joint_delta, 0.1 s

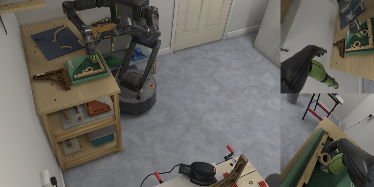R joints 91 38 -106 107 70 -40 26, 470 -43 65, 0 0 -100, 60 80 0, 37, tips 15 20 125, 24 72 126, 6 72 126, -10 40 63, -22 39 57. L joints 92 34 -48 60 100 -88 -66, 612 196 361, 40 -13 -91, -1 99 -14, 96, tips 15 12 123, 21 -106 124, 4 -106 125, -13 -107 122, -28 -104 102. Torso joints 380. Base. Camera 1728 1132 1370, -61 -36 -71, -52 86 0

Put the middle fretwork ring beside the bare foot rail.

R500500500500500500500497t501502500i500498500m500498499r500500500l501500500 B500500500
